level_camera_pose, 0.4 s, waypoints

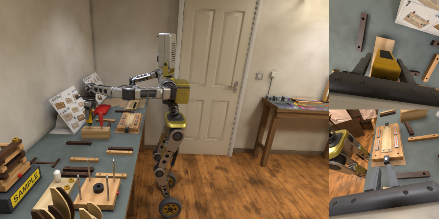R -279 584 1874, 14 55 -82, -99 0 -17, 17. L -509 573 1320, -15 99 -1, -5 1 100, 63. Base. Camera 742, 2 35 94, 100 -5 0
R430646718514555418401500483017 L373643580485599499495501600063 B500500500

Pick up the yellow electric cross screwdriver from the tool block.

L373643580485599499495501600031
